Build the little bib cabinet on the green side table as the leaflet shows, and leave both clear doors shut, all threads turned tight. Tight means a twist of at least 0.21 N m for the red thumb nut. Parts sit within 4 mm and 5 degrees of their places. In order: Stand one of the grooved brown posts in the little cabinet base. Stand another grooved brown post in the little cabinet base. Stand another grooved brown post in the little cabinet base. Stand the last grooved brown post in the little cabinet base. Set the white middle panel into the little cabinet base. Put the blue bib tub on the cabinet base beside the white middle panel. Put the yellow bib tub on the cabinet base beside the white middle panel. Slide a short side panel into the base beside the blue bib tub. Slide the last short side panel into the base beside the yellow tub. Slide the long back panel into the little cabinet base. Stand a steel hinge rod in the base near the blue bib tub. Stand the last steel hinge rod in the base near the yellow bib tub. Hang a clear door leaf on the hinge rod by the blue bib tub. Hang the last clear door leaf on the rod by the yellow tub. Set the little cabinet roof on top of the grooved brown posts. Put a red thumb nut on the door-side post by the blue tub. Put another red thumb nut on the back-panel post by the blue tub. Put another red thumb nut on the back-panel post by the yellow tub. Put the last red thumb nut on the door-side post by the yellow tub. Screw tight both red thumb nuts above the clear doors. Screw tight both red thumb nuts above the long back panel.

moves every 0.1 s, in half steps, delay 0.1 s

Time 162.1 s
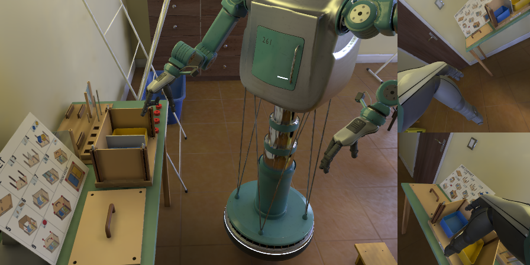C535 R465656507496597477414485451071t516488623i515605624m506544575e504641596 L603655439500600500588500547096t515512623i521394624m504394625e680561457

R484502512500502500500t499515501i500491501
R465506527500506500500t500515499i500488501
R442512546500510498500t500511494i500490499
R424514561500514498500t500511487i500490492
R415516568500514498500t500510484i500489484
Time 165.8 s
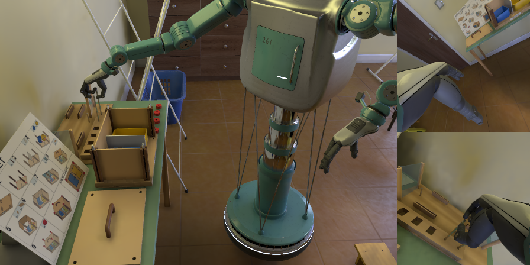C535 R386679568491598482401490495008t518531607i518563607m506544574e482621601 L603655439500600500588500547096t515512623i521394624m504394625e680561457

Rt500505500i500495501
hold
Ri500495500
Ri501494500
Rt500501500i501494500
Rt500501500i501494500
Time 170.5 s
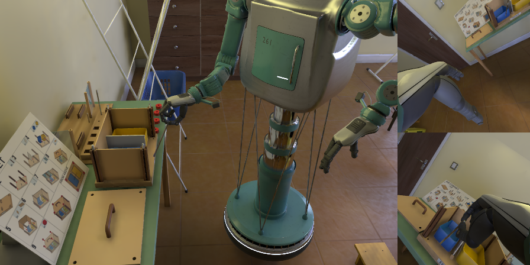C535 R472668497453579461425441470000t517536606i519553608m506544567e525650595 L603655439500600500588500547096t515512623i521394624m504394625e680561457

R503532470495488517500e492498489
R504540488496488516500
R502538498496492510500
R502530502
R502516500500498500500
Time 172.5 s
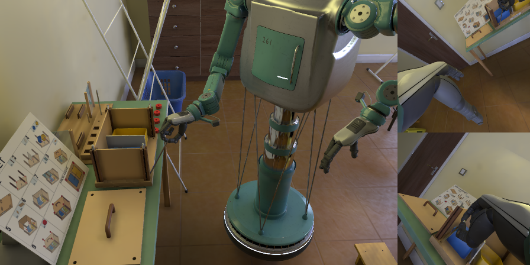C535 R472679491454578458430439463000t517536606i519552608m506544567e524649592 L603655439500600500588500547096t515512623i521394624m504394625e680561457

R492500497
R489498494500502498500
R486494488504508488500e481494477
R482490483509516479500e470488461
R479488480510520475500e465482452
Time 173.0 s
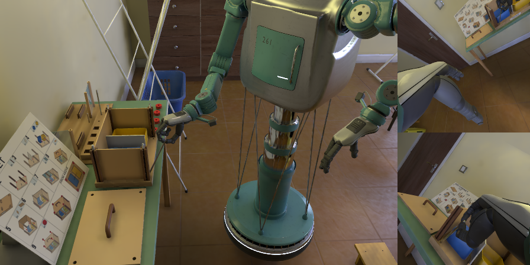C535 R468679489458582462425444464000t517536606i519552608m506544567e520648587 L603655439500600500588500547096t515512623i521394624m504394625e680561457

R476488482508522473500e467480450
R474490484507522471500e475482450
R476492488506520473500
R485494494504512484500
R494498497501504494500
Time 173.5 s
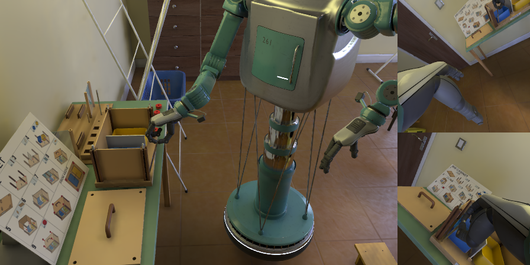C535 R463677485473593474409467477000t517536606i519552608m506544567e514644576 L603655439500600500588500547096t515512623i521394624m504394625e680561457

hold
hold
hold
R488498496502508490500e484486483
R477496492503516480500e471474467
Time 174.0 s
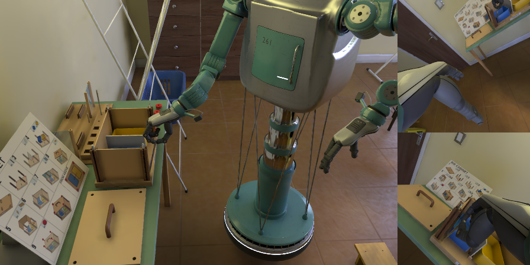C535 R462677485474593475408469478000t517536606i519552608m506544567e514643575 L603655439500600500588500547096t515512623i521394624m504394625e680561457

R473498490503518478500e474474461
R477504492503516480500t502503500i501497498
R481506495502516486500
R486508498502514490500
R492510499501510494500
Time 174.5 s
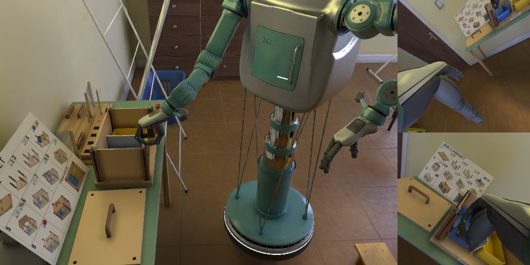C535 R457678484487597480401485492000t519536607i519552608m506544567e509638567 L603655439500600500588500547096t515512623i521394624m504394625e680561457

R496510499
hold
hold
hold
R500502500
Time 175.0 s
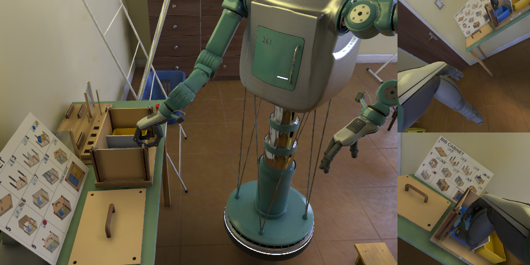C535 R456679484488597480401487495000t519536607i519552608m506544567e509637564 L603655439500600500588500547096t515512623i521394624m504394625e680561457

hold
hold
hold
Rt500501499i500498499
Rt499500500i500499500
Rt500499500i500501500
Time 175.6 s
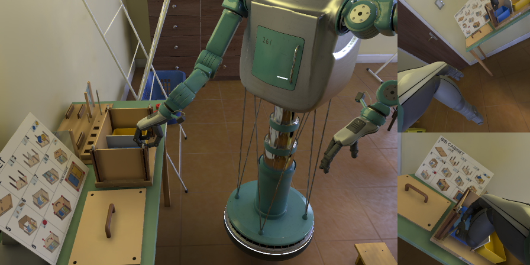C535 R456679484488597480401487495000t519535607i519553608m506544567e509637564 L603655439500600500588500547096t515512623i521394624m504394625e680561457

Rt500498500i500502500
Rt500497500i500503500
Rt500497501i500503500
Rt500493500i499510500m500500503
Rt499496499m500500505
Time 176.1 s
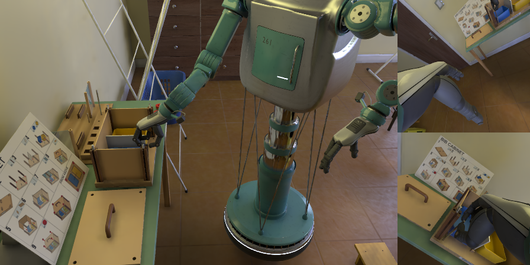C535 R456679484488597480401487495003t519532607i519556609m506544567e509637564 L603655439500600500588500547096t515512623i521394624m504394625e680561457

Rt499499499i499506499m500500506
hold
Rm500500503
hold
hold
R500488500
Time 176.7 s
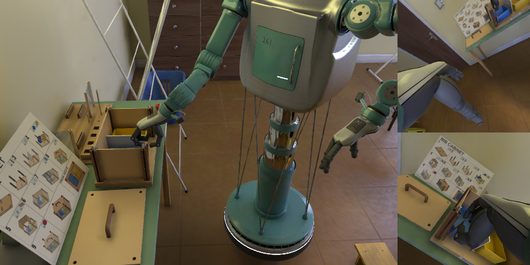C535 R456679484488597480401487495009t518530606i518564608m506543574e509637564 L603655439500600500588500547096t515512623i521394624m504394625e680561457

R500474502i500499500
R490464513
R476460525e470492524
R456470546504500501500e453490541
R439484565e458494550
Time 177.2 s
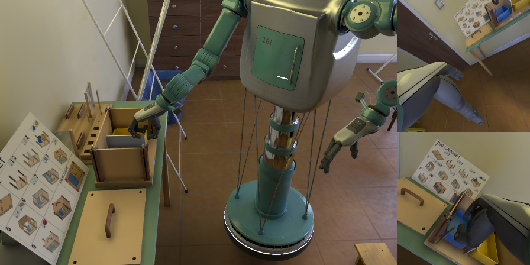C535 R451671489487597481401486495009t518530606i518563608m506543574e504636569 L603655439500600500588500547096t515512623i521394624m504394625e680561457

R429496576504500499500e472500552
R425498579504500499500
R425500581506500499500
R425498581506500499500
R425500581506500499500
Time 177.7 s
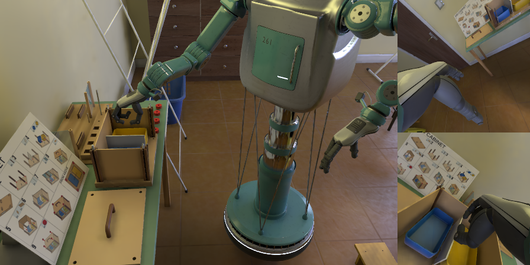C535 R432670510488598486401488494009t518530606i518563608m506543574e496634583 L603655439500600500588500547096t515512623i521394624m504394625e680561457

R425500581504500499500
R429500582504502499500
R430500584506502499500e472478548
R436500589506500501500e474476551
R441498592504500501500e480478553
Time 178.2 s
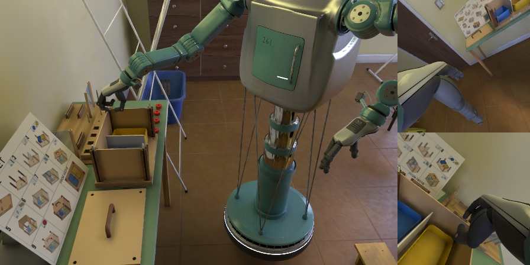C535 R415670530489599490401489494009t518530606i518563608m506543574e490630593 L603655439500600500588500547096t515512623i521394624m504394625e680561457

R445500595504500499500
R446500597506500499500
R446500597506502499500
R448500597
R446498597504500501500
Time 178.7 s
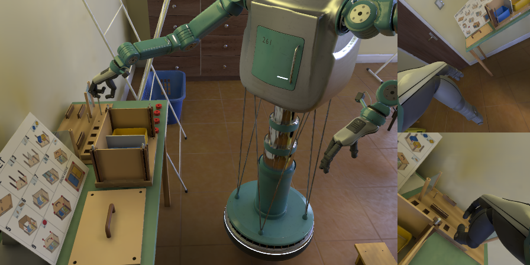C535 R399670559490599495401490495009t518530606i518563608m506543574e485623608 L603655439500600500588500547096t515512623i521394624m504394625e680561457

R447498595506500501500
R450500589506500499500
R457504578504500499500
R469506558
R483506534502502500500
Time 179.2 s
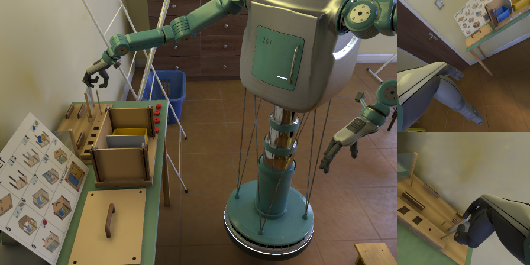C535 R387671579491600499401491494009t518530606i518563608m506543574e482618612 L603655439500600500588500547096t515512623i521394624m504394625e680561457

R494504515
hold
R500500500
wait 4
R500500498
hold
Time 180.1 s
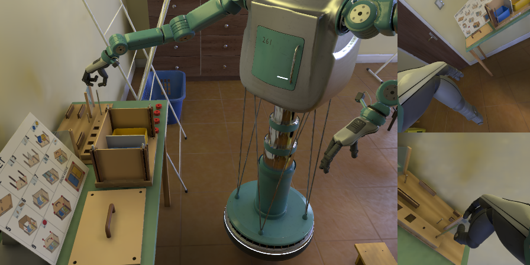C535 R386671582491600499401491495009t518530606i518563608m506543574e481617612 L603655439500600500588500547096t515512623i521394624m504394625e680561457

hold
hold
R500504500
R500510500
R498518500
R498522502
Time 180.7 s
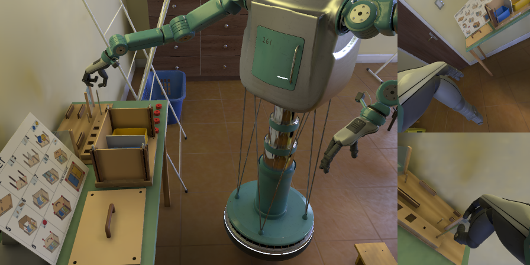C535 R386672582491600499401491495009t518530606i518563608m506543574e481617611 L603655439500600500588500547096t515512623i521394624m504394625e680561457

R498524502500498502500
R498522500
R498518500
R498514502
hold
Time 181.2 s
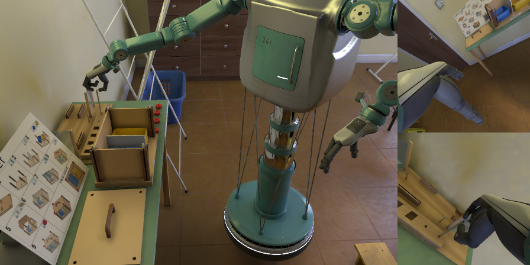C535 R385678582490600499401490494009t518530606i518563608m506543574e481618609 L603655439500600500588500547096t515512623i521394624m504394625e680561457

hold
hold
Rt500505500i500495500
hold
Ri500495500
Rt500502500i501495500
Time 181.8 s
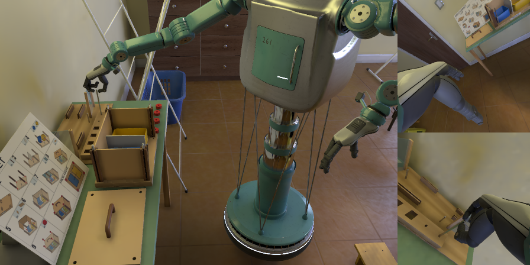C535 R385679582490600499401490494003t518534607i518559608m506543574e481618608 L603655439500600500588500547096t515512623i521394624m504394625e680561457

Rt500502500i501495500
Ri501495500
Rt500502500i500495500
Rt500499499i500499499
Rt500501498i500498498m500500498
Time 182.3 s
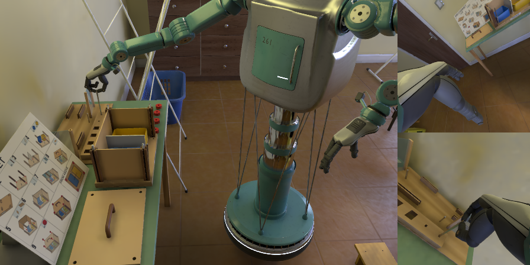C535 R385679582490599499401490494000t518536607i519554609m506543574e481618608 L603655439500600500588500547096t515512623i521394624m504394625e680561457

Rm500500497
Rt500504499i500497499m500500497
Rm500500497
Rm500500497
Rm500500497
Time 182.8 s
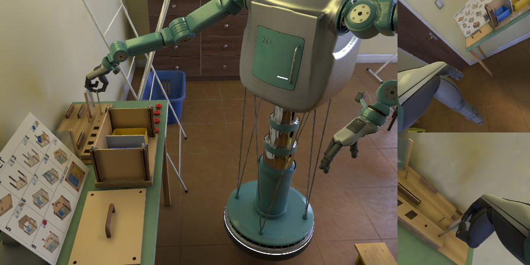C535 R385679582490600499401490494000t517536606i519553608m507544570e481618608 L603655439500600500588500547096t515512623i521394624m504394625e680561457

Rm500500497
R500494500
R500482500
R500462500
R502442500
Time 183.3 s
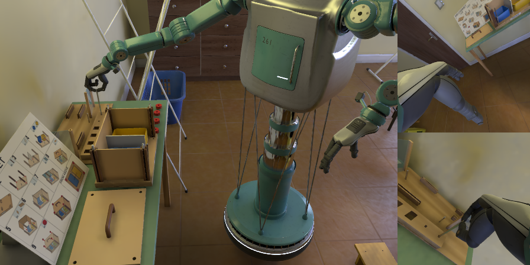C535 R385677582490599499401490494000t517536606i519553608m507544567e481618609 L603655439500600500588500547096t515512623i521394624m504394625e680561457

R513438496500500502500
R534450489499500504500e516498553
R562474481499500508500e532510566
R589496473500500514500e548522570
R606510468500500516500
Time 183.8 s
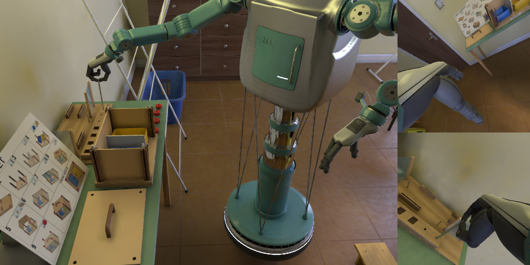C535 R392665580486599499401486494000t517536606i519553608m507544567e485617621 L603655439500600500588500547096t515512623i521394624m504394625e680561457

R611514465500500516500
R611516465500500516500
R611518465500500516500
R611516465498500516500
R611516465498500516500e566540508
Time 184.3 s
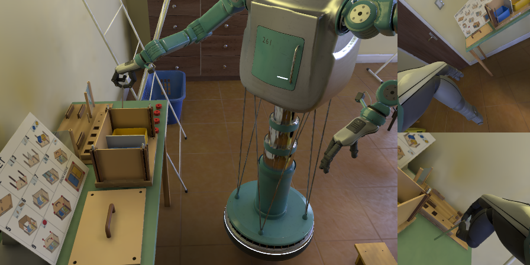C535 R423668570469595499405469494000t517536606i519553608m507544567e505629634 L603655439500600500588500547096t515512623i521394624m504394625e680561457

R610516467499500518500e566540502
R608516466499500518500e570540495
R608516466500500516500e573540489
R608516466500500516500e573536483
R610516467501500518500e576532481
